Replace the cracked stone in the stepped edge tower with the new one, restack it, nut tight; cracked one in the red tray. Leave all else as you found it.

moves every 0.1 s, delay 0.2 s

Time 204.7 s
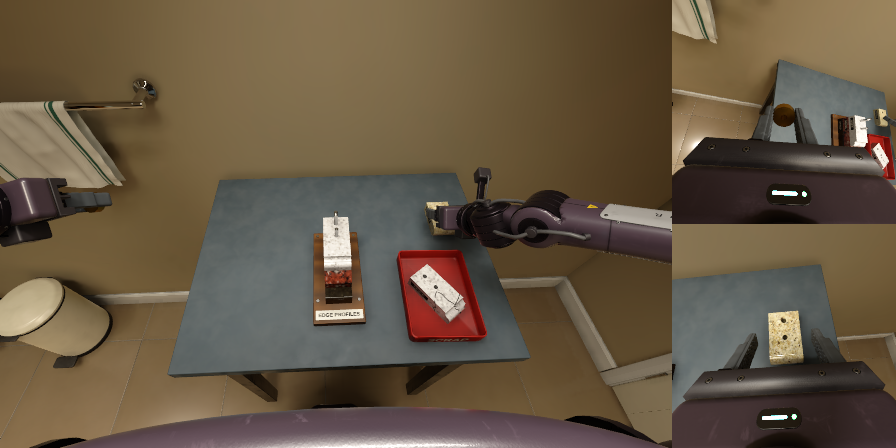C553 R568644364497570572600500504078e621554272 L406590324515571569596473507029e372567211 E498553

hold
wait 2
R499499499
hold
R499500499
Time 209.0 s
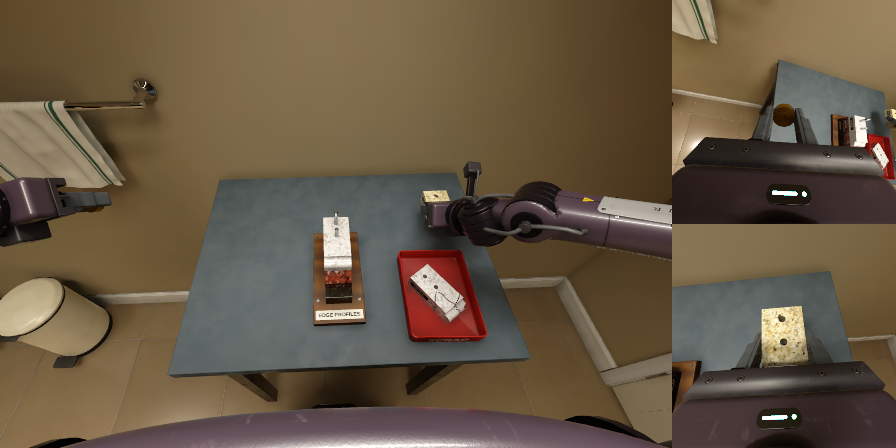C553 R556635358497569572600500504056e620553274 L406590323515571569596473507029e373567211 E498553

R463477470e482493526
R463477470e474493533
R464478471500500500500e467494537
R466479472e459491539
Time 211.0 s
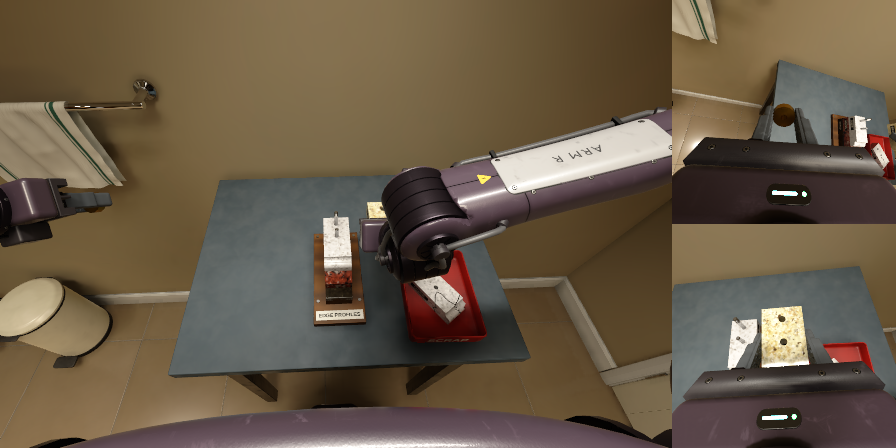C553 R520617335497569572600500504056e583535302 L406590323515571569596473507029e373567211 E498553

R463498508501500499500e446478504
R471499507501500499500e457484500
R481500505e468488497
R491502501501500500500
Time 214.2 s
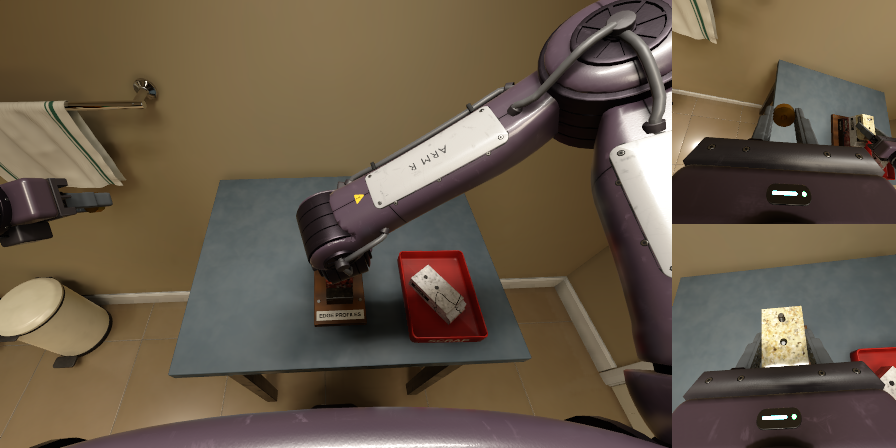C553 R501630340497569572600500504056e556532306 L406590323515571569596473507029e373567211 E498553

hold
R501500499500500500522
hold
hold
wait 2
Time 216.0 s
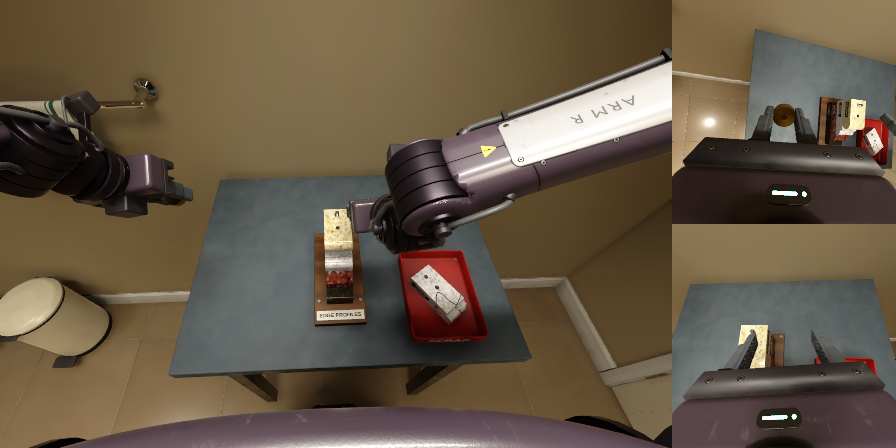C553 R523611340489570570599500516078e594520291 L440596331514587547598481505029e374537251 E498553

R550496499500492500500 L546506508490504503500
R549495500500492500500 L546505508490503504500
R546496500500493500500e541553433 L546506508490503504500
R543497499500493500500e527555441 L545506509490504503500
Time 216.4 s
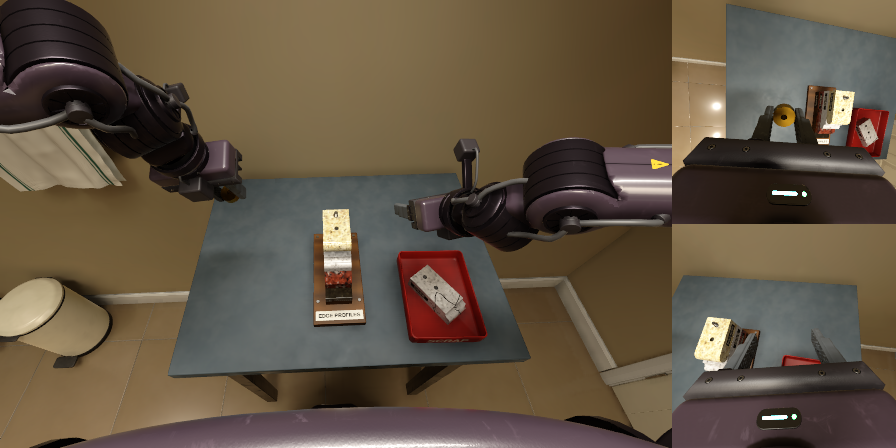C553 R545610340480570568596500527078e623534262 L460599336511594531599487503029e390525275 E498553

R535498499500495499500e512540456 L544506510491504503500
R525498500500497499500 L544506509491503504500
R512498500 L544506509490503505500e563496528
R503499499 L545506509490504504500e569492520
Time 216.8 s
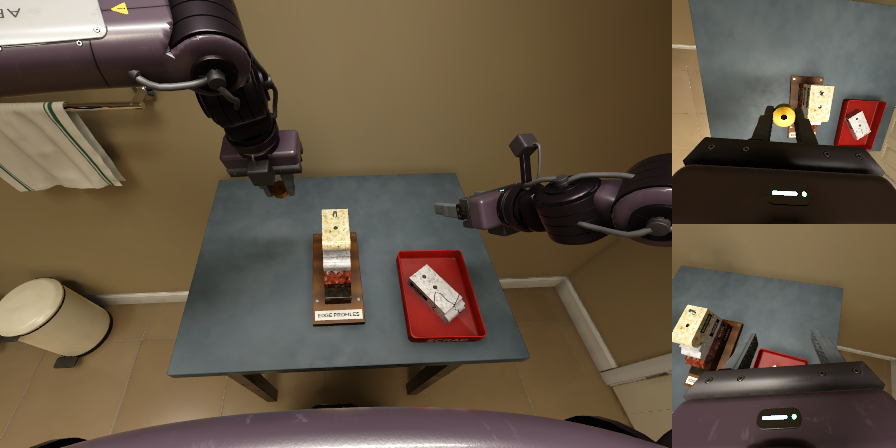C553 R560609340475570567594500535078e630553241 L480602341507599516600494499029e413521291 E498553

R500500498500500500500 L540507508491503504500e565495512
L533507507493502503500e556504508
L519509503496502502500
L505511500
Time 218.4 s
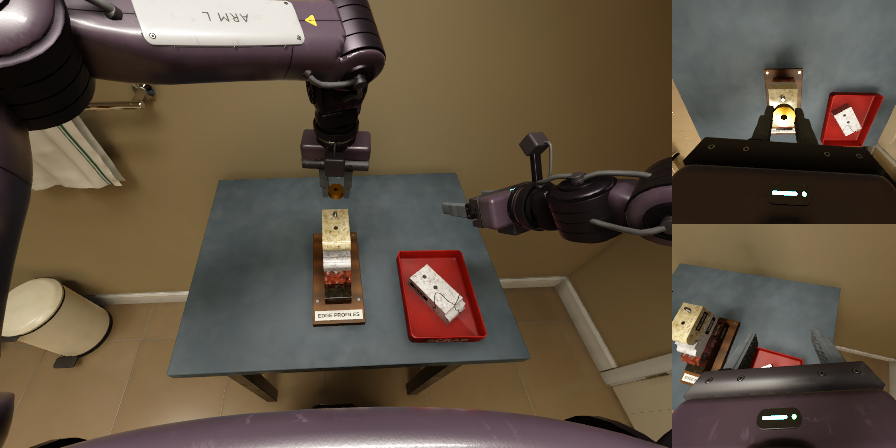C553 R560609340475570566594500535078e630554240 L499609345500600500600500494029e442522298 E498553

hold
hold
L499504498
L499510497
L499515498
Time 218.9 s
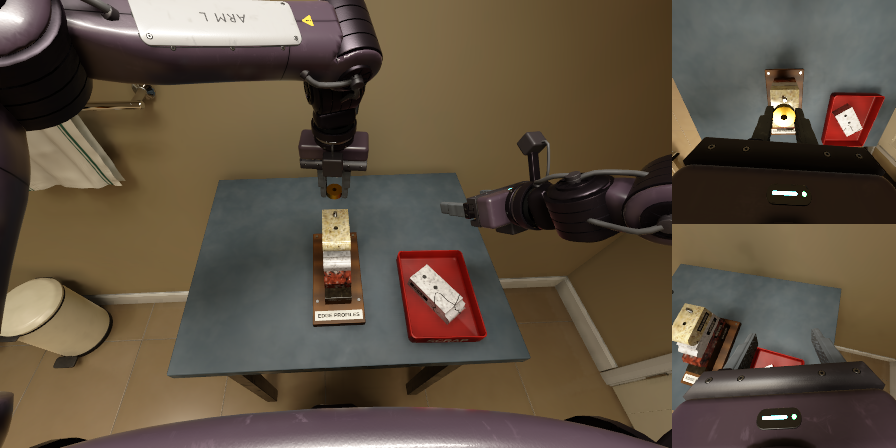C553 R560608340475570566594500535078e630553241 L499609345500600500600500494029e442522299 E498553

L499518498
L499516498
L499511498
L499508498
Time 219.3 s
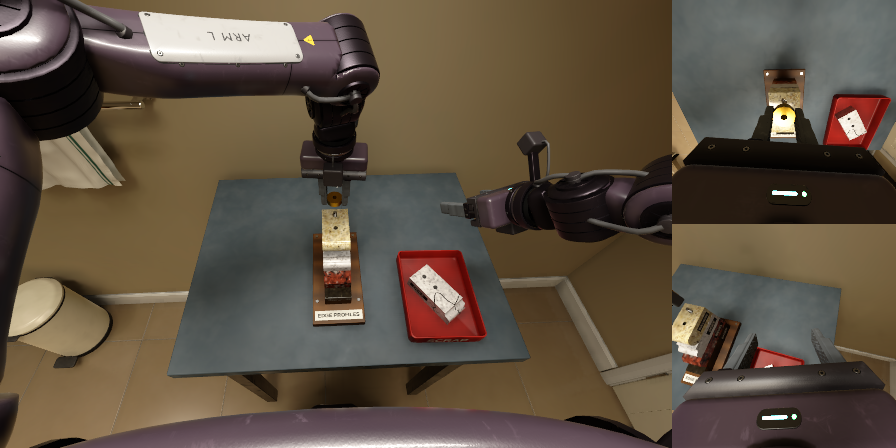C553 R560608340475570566594500535078e630553241 L499617345500600500600500494029e442527300 E498553

L499508498
L499508498
L499507499
L499504499
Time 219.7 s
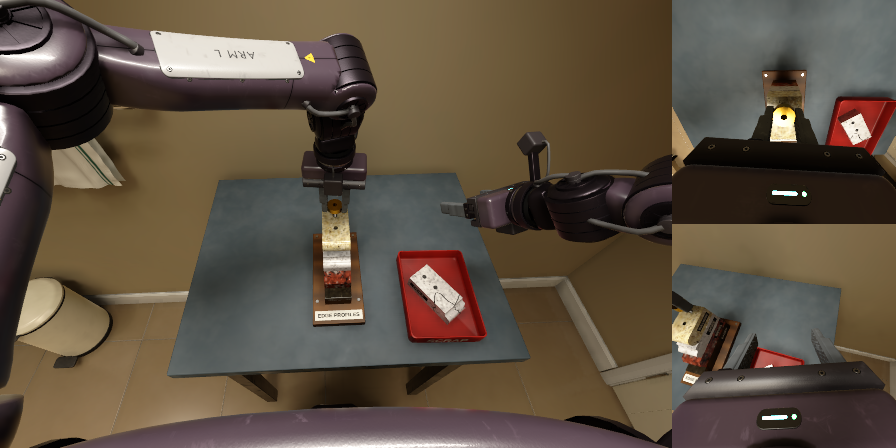C553 R560608340475570566594500535078e630553241 L499621345500600500600500494029e442529301 E498553

hold
hold
hold
hold
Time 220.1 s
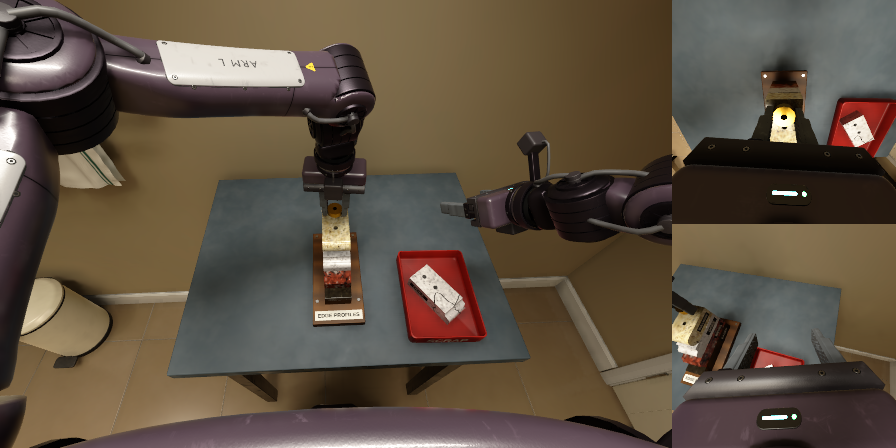C553 R560608340475570566594500535078e630553241 L499623345500600500600500494029e442530301 E498553

hold
hold
L500499499
hold
L499499498
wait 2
L499502499
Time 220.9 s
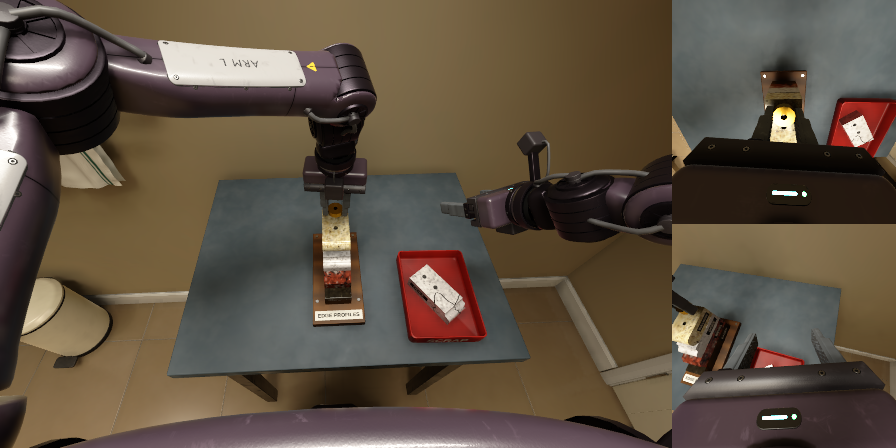C553 R560608340475570566594500535078e630553241 L499623345500600500600500494029e442530301 E498553

L499504499
L499503498
L499502499500503500500
L499502499500522500500e506494498
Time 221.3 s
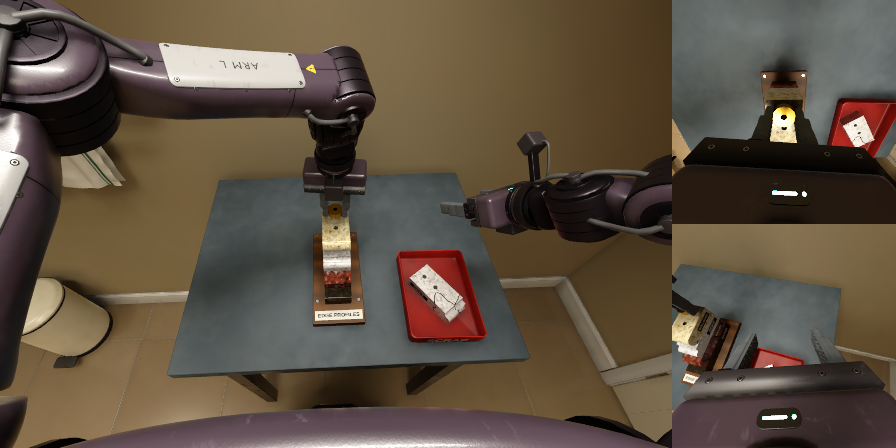C553 R560608340475570566594500535078e630553241 L499624345500600500600500494029e442530302 E498553

L499501499500543500500
L499501499500552500500
L499501499500554500500e509487495
L499501499500554500500
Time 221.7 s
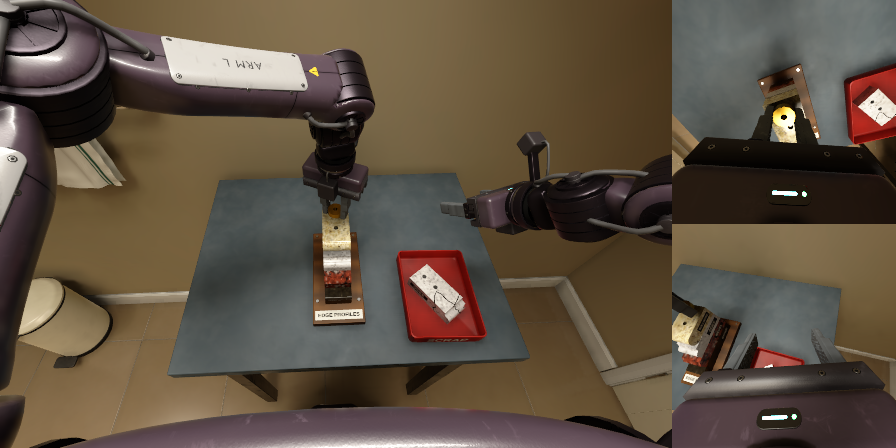C553 R560609341475570566594500535078e630553241 L499624345500600500577500436029e444526300 E498553

L499501499500554500500
L499501499500554500500
L499501499500554500500e505498499
L499501499500554500500e501503501
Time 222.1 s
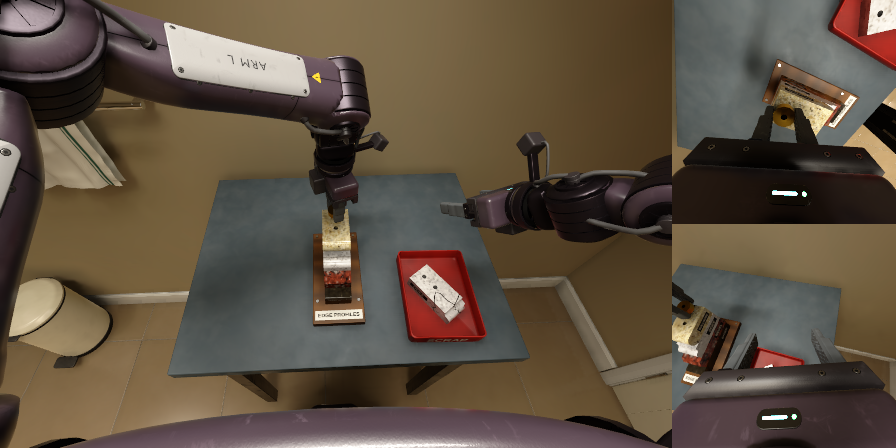C553 R560609341475570566594500535078e630553241 L499624345500600500515500401029e448521298 E498553

L499501499500553500500e502503501
L499501499500553500500e503501500
L499501499500554500500e503501500
L499501499500554500500e502503501
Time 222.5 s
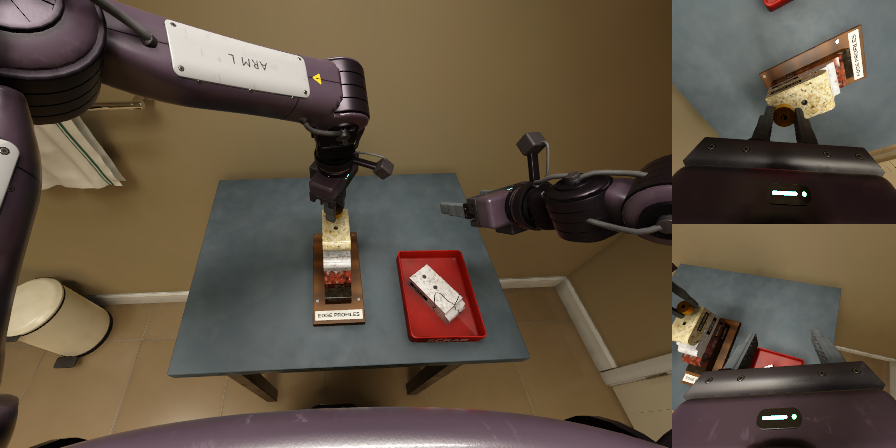C553 R560609341475570566594500535078e630553241 L499624345500600500430500428029e448520298 E498553

L499501498500553500500e501504502
L499501498500553500500e503502501
L499501498500554500500e504501500
L499501498500554500500e503502501
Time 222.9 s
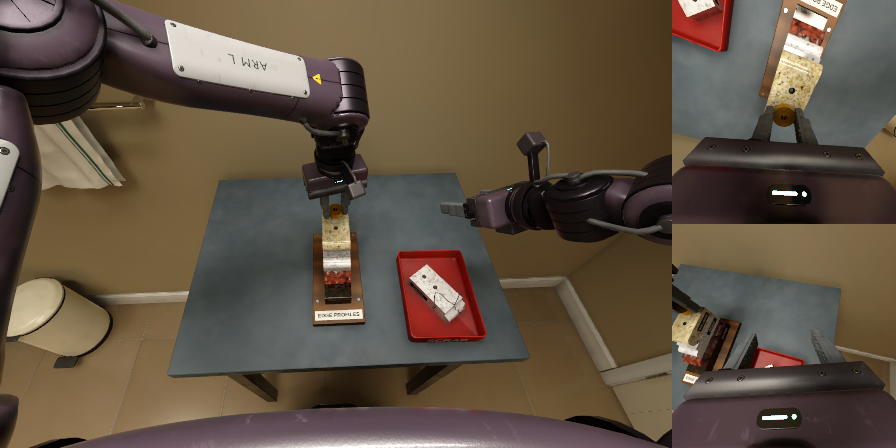C553 R560609341475570566594500535078e630553241 L499624345500600500400500491029e448520298 E498553

L499501498500554500500e502504502
L499501498500553500500e502503501
L499501498500553500500e503501500
L499501498500554500500e503501500
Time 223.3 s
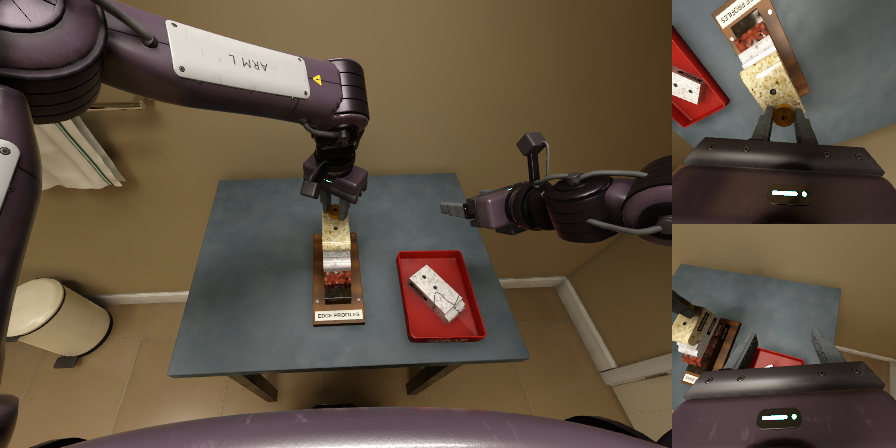C553 R560609340475571566594500535078e630553241 L499624345500600500426500567029e448520298 E498553

L499501498500554500500e502503501
L499501498500554500500e501503501
R499499499 L499501498500553500500e502503501
L499501498500553500500e503501500
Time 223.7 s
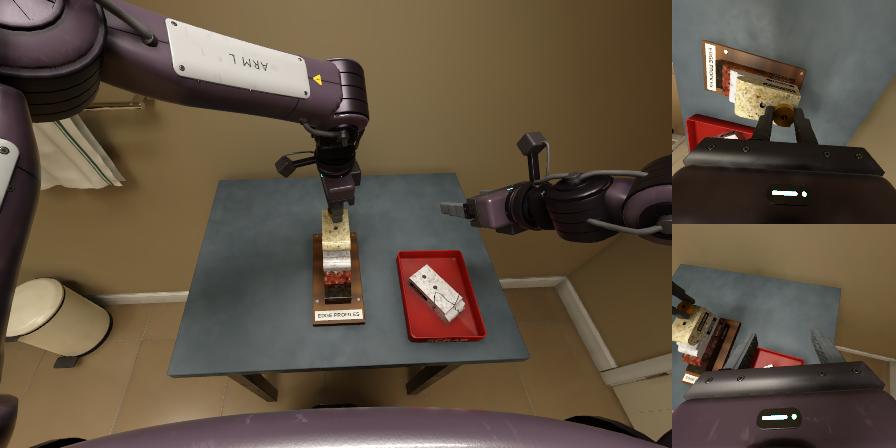C553 R560609341475570566594500535078e630553241 L499624345500600500498500600029e448520297 E498553

L499501498500554500500e504500500
L499501498500554500500
L499501499500550500500
L499501499500531500500
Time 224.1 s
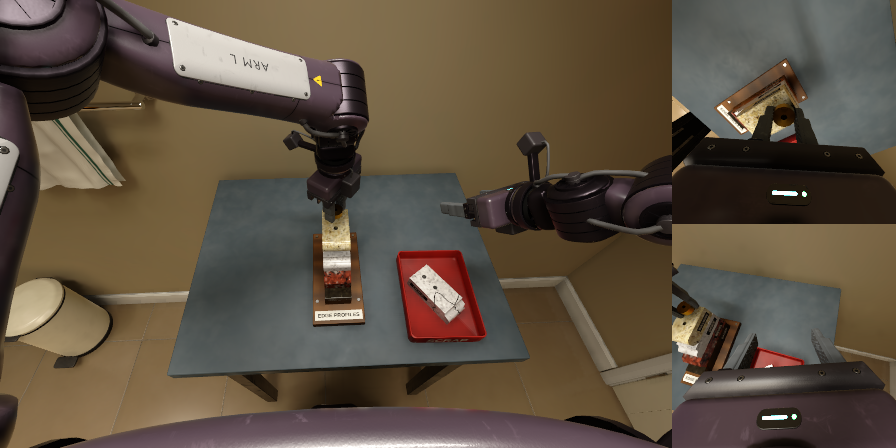C553 R560609341475570566594500535078e630553241 L499624345500600500572500569029e449519297 E498553

hold
hold
hold
L499501499500500500513
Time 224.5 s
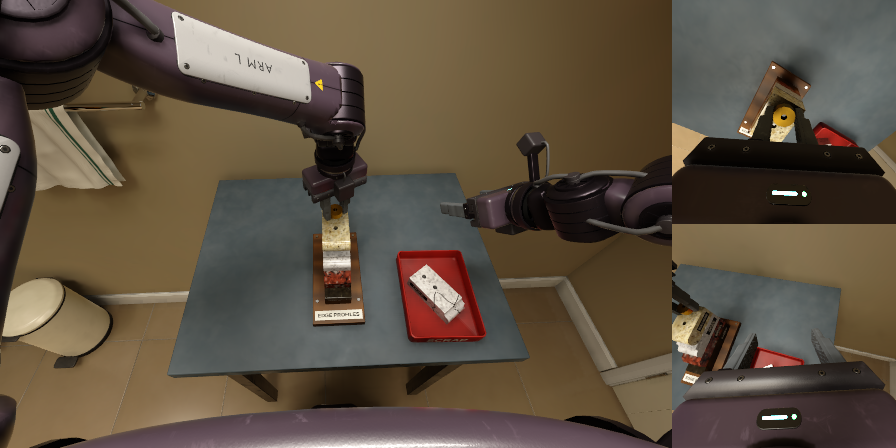C553 R560609341475570566594500535078e630553241 L499624345500600500588500547029e451517296 E498553

hold
hold
hold
L499499498
hold
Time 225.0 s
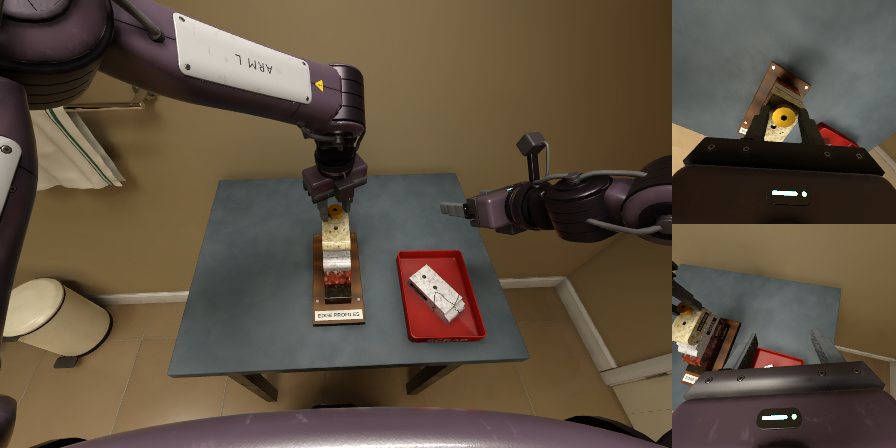C553 R560609341475571566594500535078e630553241 L499625345500600500588500547042e451517295 E498553

L499499498501487500500
L499499499501465500500
L498500499500450499500
L498500500500445499500
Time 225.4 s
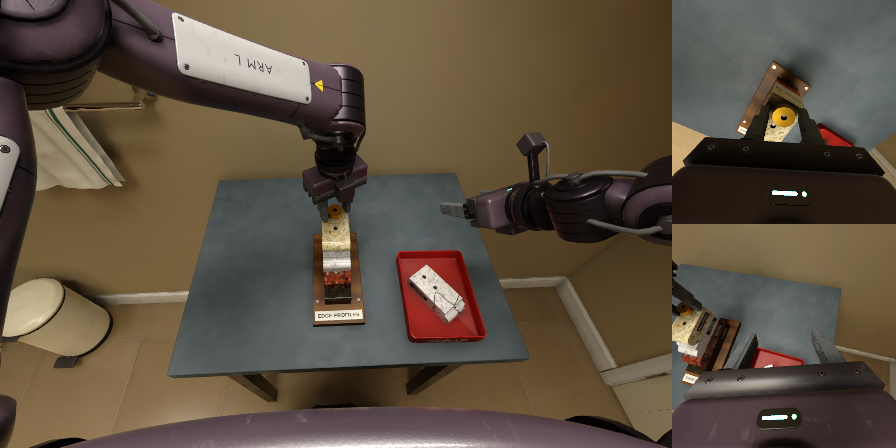C553 R560609340475570566594500535078e630553241 L499625345500600501580500560042e449518297 E498553

L498499499500445500500
L499499498500445500500
L500499498500445500500
L499500498500445500500
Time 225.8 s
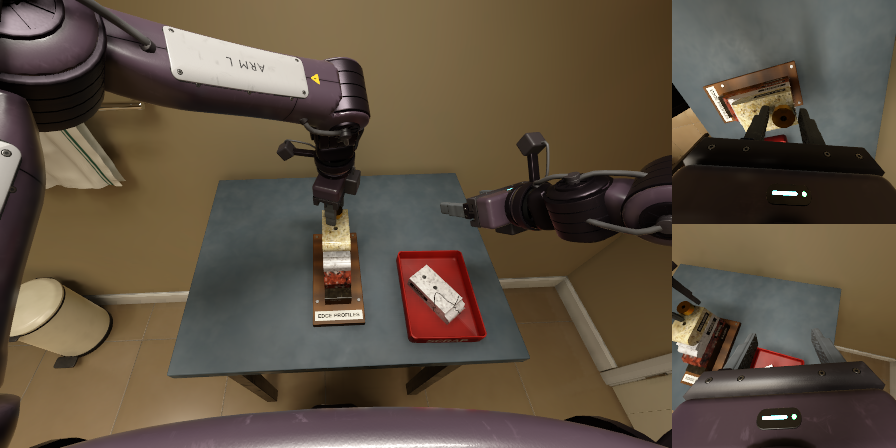C553 R560609340475571566594500535078e630553241 L499625345500600500509500600042e445525299 E498553

L499500499500446500500
L498499499500445500500
L499499499500445500500e499509502
L499500499500445500500e501505501
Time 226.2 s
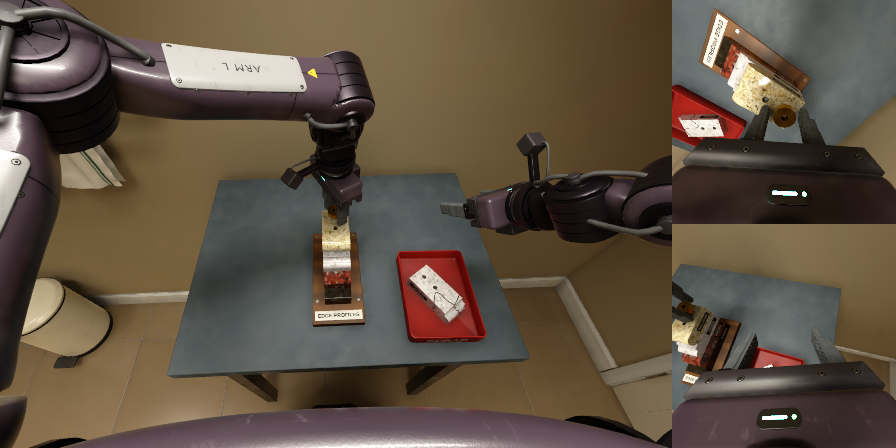C553 R560609340475570566594500535078e630553241 L499625345500600500432500573042e442532302 E498553

L499499498500446500500e503501500
L499499498500445500500e503500500
L500499498501445500500e502503501
L499500499501445500500e504502501
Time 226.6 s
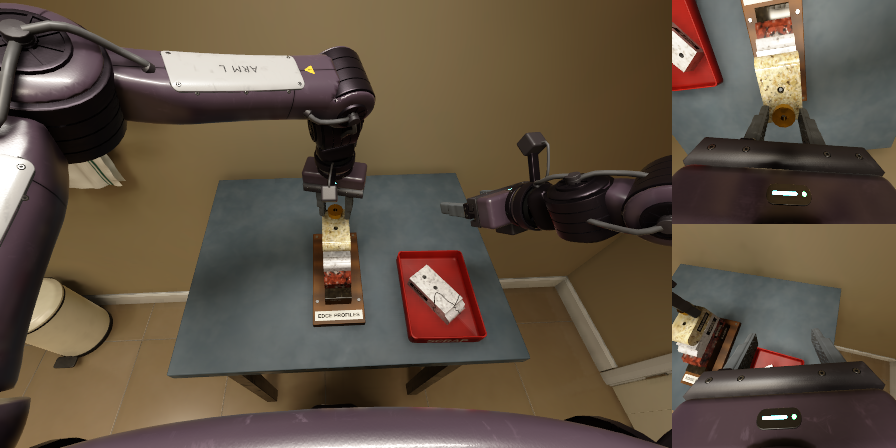C553 R560609340475570566594500535078e630553241 L499624345500600500400500497042e442532302 E498553

L498500499500445500500e504500500
L499499499500445499500e503500500
L499499498500445499500e503500500
L499499498500445500500e504503501
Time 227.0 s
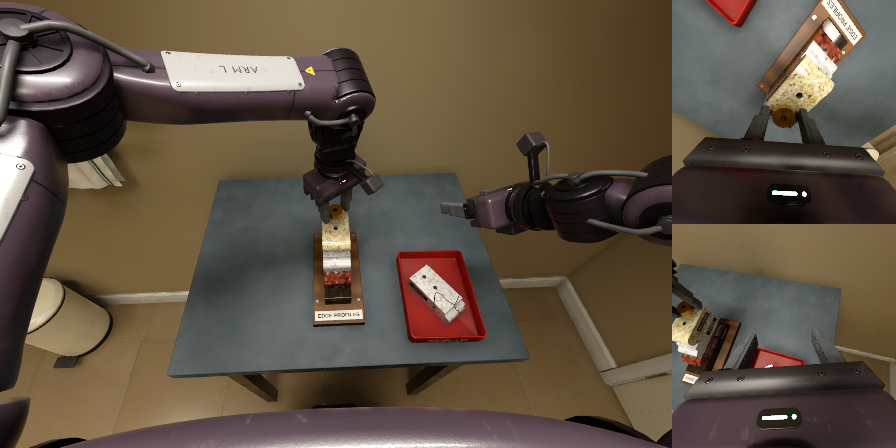C553 R560609340475571566594500535078e630553241 L499624345500600500444500417042e441532302 E498553

L499499499500445500500e503503501
L499500498500445500500e504500500
L498500498500445500500e502501500
L499499499500445499500e502503501
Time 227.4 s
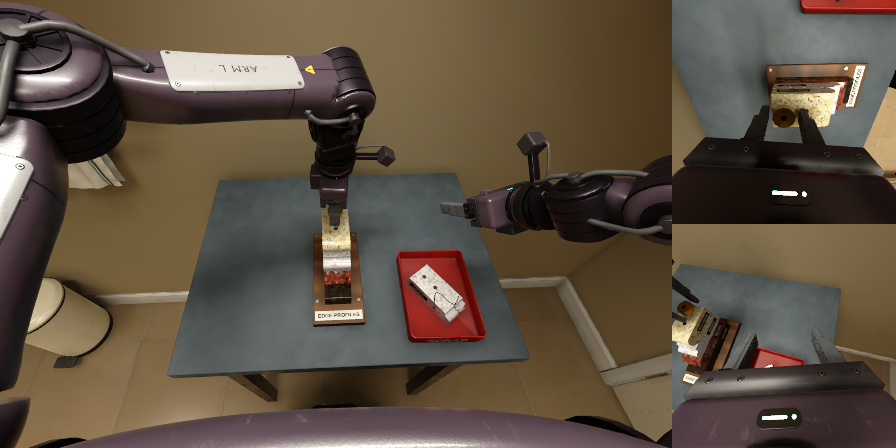C553 R560609340475570566594500535078e630553241 L499624345500600500525500403042e442532302 E498553

L499499499500445499500e503500500
L499499499500445500500
L499499498500458500500e502507502
L498500498500480500500
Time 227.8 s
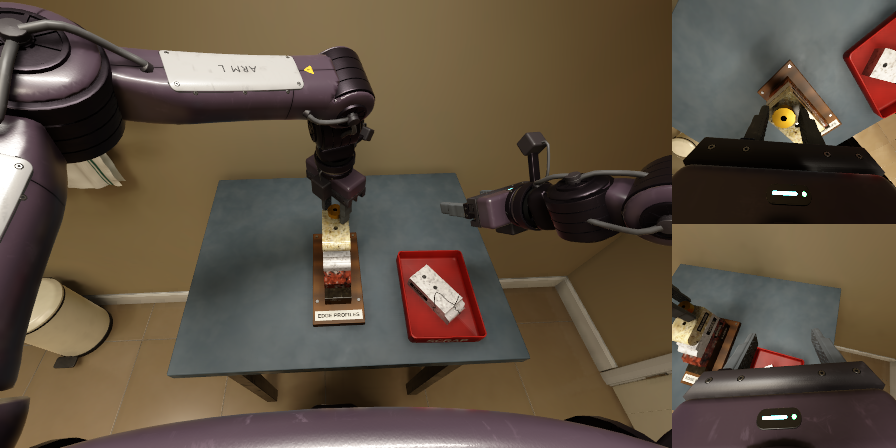C553 R560608340475570566594500535078e630553241 L499624345500600500584500446042e441533302 E498553

hold
hold
hold
L499499499500500500460
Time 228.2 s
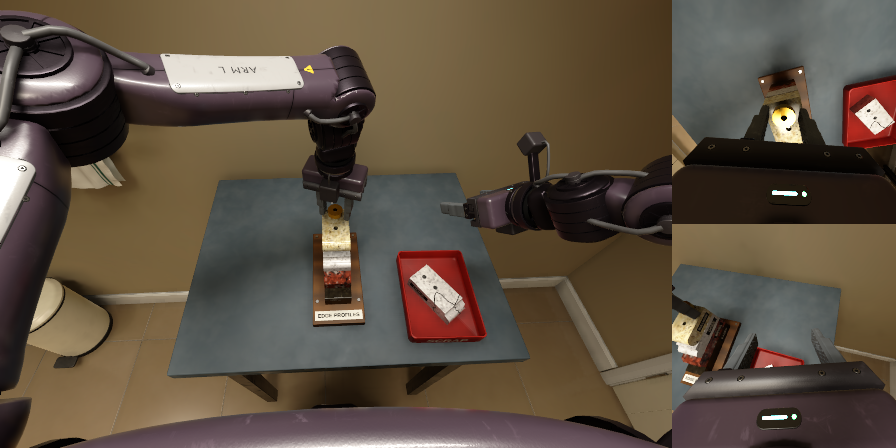C553 R560609340475570566594500535078e630553241 L499624345500600500596500471042e441534302 E498553

L499499499500500500460
L499499499500500500460
hold
L499500498500500499471
hold
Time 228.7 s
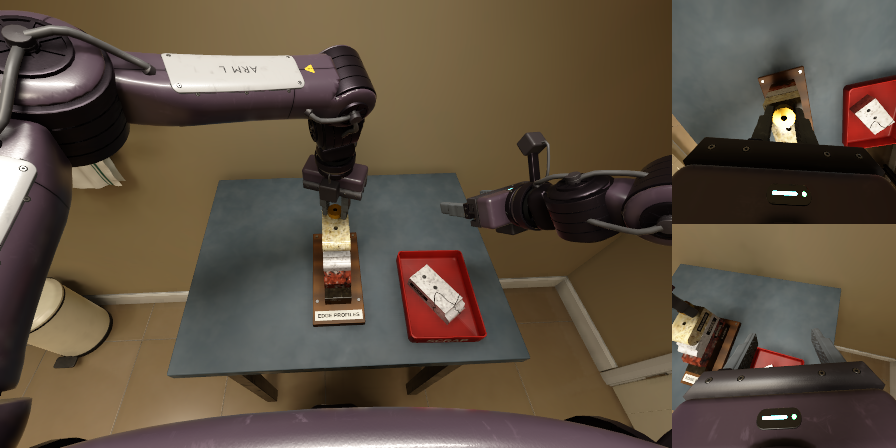C553 R560609340475570566594500535078e630553241 L499624345500600500596500471029e441534302 E498553

L499500498500513500500
L499500498500535500500
L499500498500550500500e508488497
L499500498500555500500
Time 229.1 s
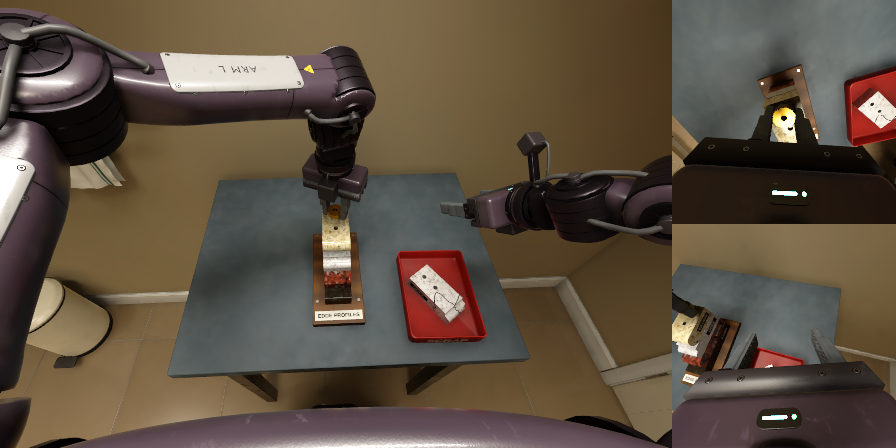C553 R560609340475570566594500535078e630553241 L499624345500600500580500440029e442533302 E498553

L499500498500555500500
L499500498500555500500e510487495
L499500499500555500500
L499500499500555500500
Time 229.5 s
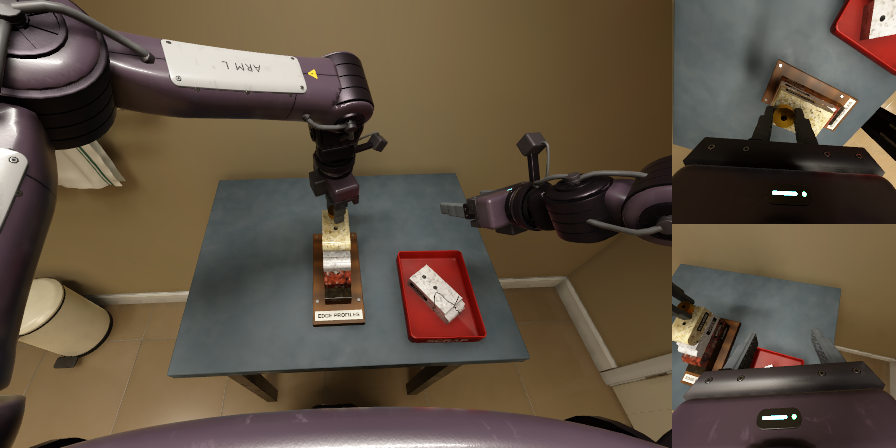C553 R560609340475570566594500535078e630553241 L499624345500600500519500402029e444526300 E498553

L499500499500555500500
L499500499500555500500
L499500499500555500500e505497498
L499500499500555500500e502503501
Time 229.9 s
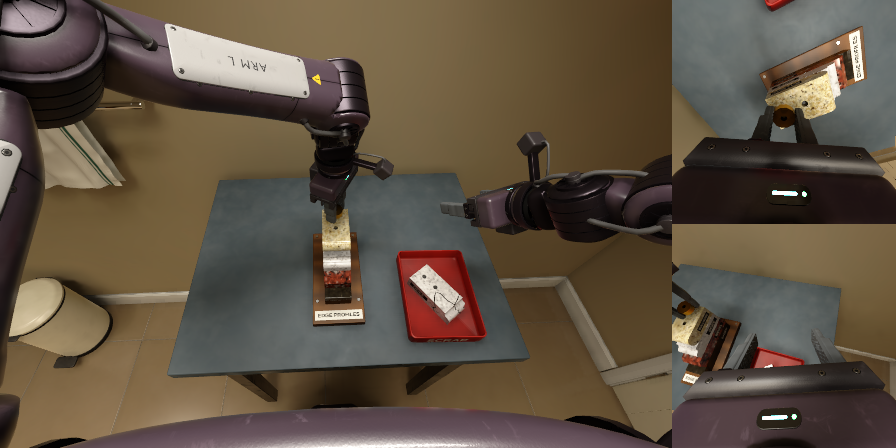C553 R560609341475570566594500535078e630553241 L499624345500600500439500421029e448520298 E498553

L499500499500555500500e501504502
L499500499501555500500e502502501
L499500499501555500500e502502501
L499500499500555500500e503502501
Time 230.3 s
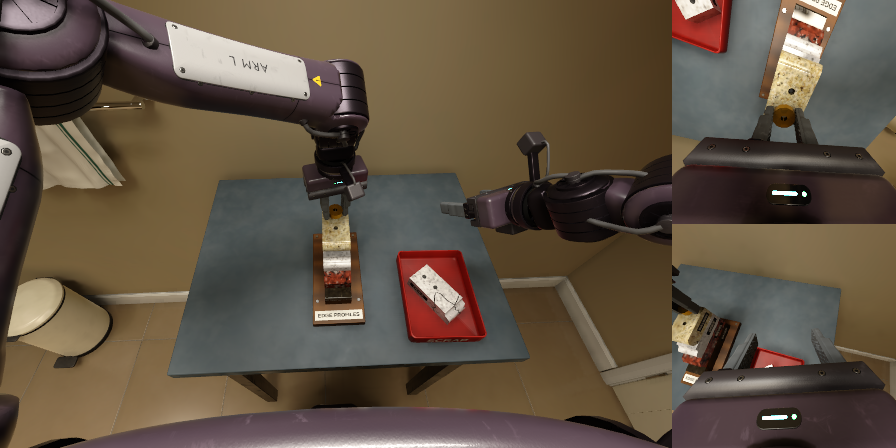C553 R560609341475570566594500535078e630553241 L499625345500600500400500494029e448521298 E498553

L499500499500555500500e503501500
L499500499501555500500e502501500
L499500499500555500500e502503501
L499500499500555500500e502503501
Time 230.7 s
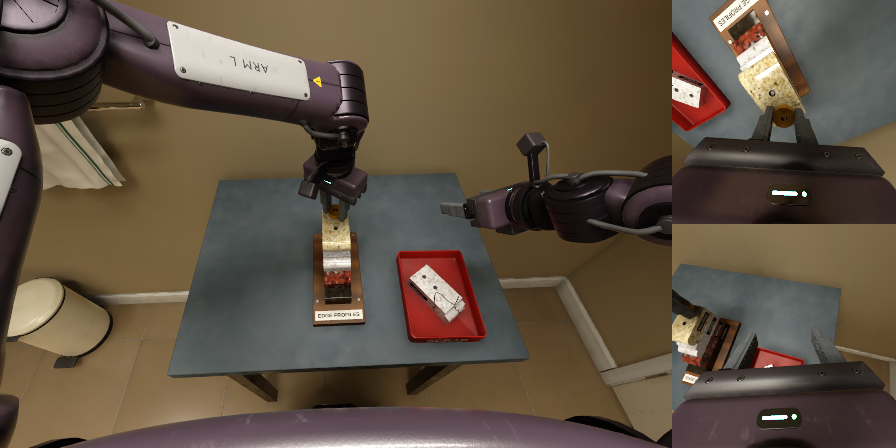C553 R560609341475570566594500535078e630553241 L499625345500600500429500570029e448520298 E498553

L499500499501555500500e503501500
L499500499500555500500e503500500
L499500499500555500500e502502501
L499500499500555500500e501503501
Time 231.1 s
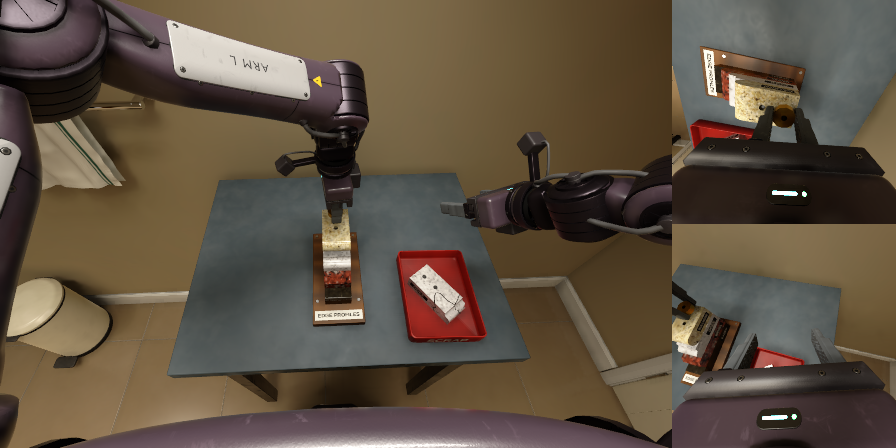C553 R560609341475570566594500535078e630553241 L499625345500600500505500600029e448520298 E498553

L499500499500555500500
L500500499500555500500
L499500498500543500500
L499500498500520500500
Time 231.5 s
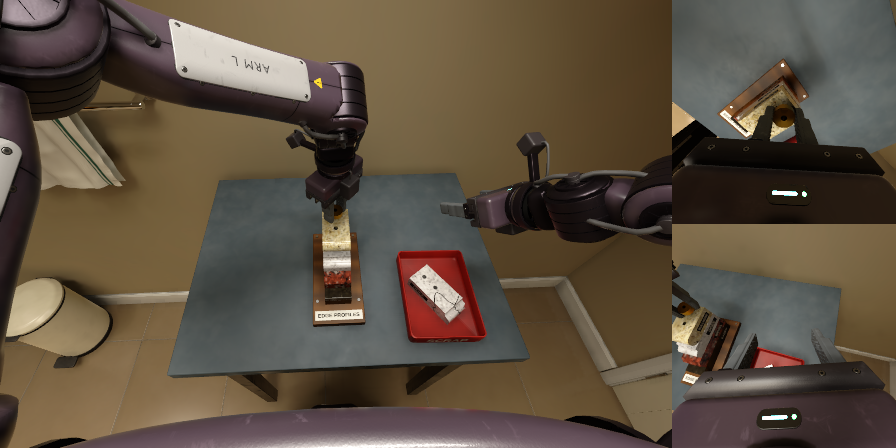C553 R560609341475570566594500535078e630553241 L499625345500600500578500562029e450518296 E498553

L499500498500505500500
hold
hold
L499500498500499500513
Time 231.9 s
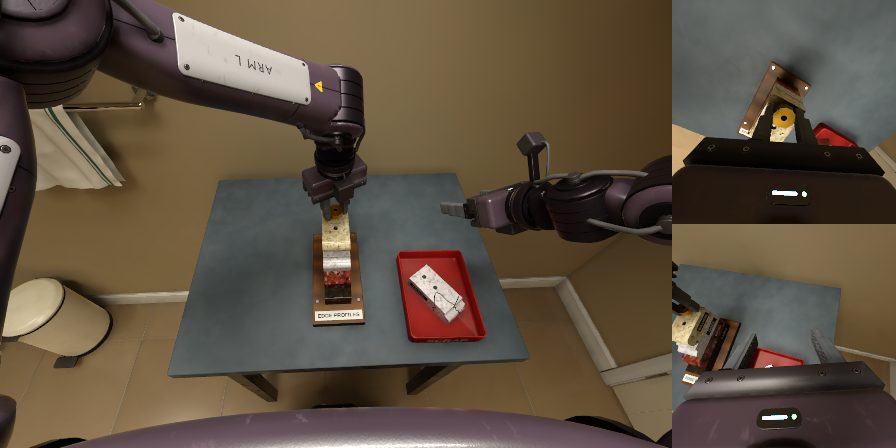C553 R560609340475570566594500535078e630553241 L499625345500600500588500547029e451517295 E498553

hold
hold
hold
hold
hold
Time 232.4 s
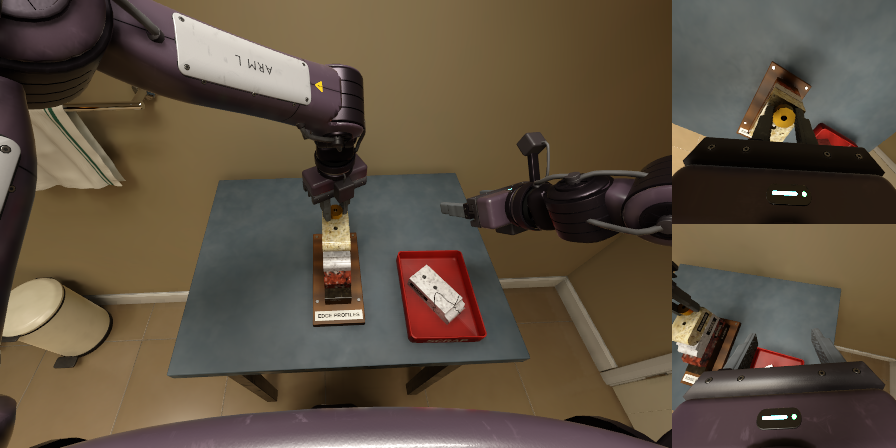C553 R560609340475570566594500535078e630553241 L499625345500600500588500548040e451517295 E498553

L499499500500488500500
L499499499500465500500
L499499499501450499500
L498499499501446499500
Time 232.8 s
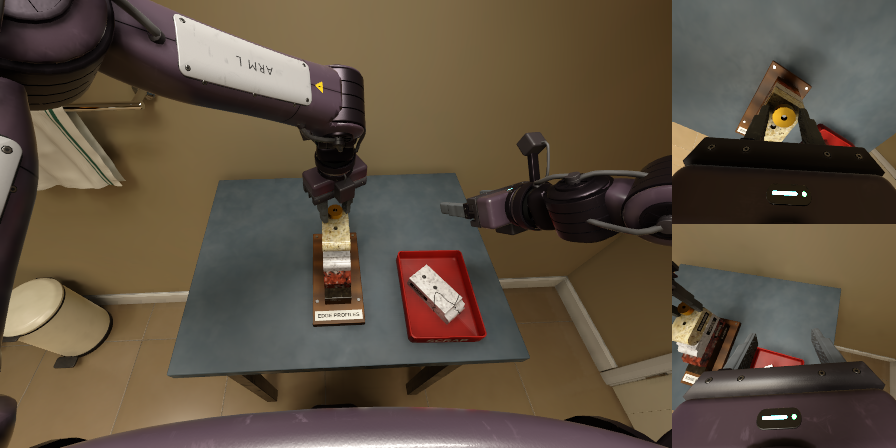C553 R560609341475570566594500535078e630553241 L499625345500600500580500560042e450519297 E498553

L498499499500445500500
L499499499500445500500
L500499498500445500500
L499499499500445500500
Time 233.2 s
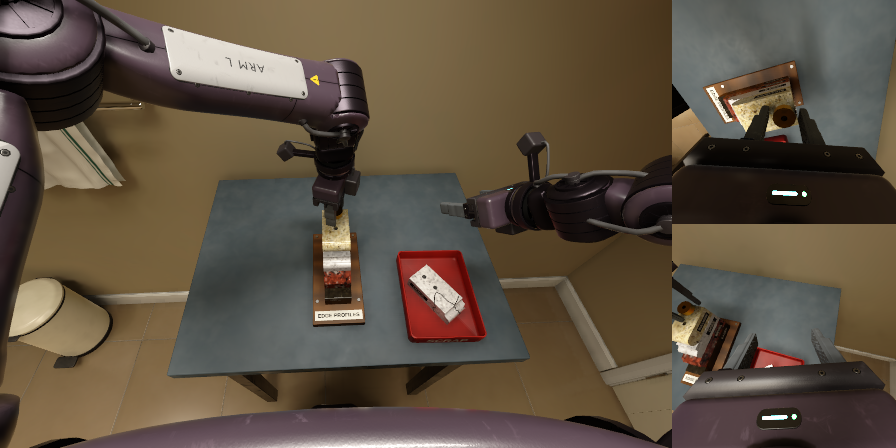C553 R560609340475570566594500535078e630553241 L499625345500600500509500600042e445525300 E498553

L499500499500445500500
L498500499500445500500
L498499498500445500500e499510503
L499499498500446500500e500505501
